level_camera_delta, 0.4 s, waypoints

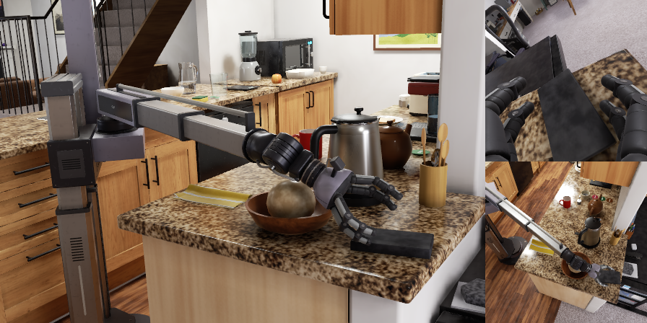R 264 411 1093, 77 47 -43, -63 44 -64, 92, tips 18 -56 148, 18 51 149, -18 53 149, -18 -52 149. Camera 1405, -1 25 97, 100 4 0

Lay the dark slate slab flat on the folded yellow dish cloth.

R505539520472475542518t500494499i500511498m500510498r500490498
